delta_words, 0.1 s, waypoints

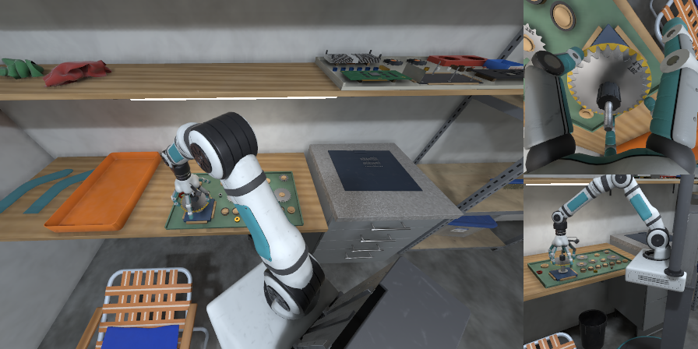R -317 660 500, 0 100 0, -99 0 15, 123, tips 0 -71 147, 99 -32 140, 41 56 147, -40 55 147, -104 -34 136. Base. Camera 781, 0 71 71, 100 0 0

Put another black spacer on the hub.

R up 1 ccw 1 open 3t500499500i512496491m501501500r499502500l492498494 B501501499
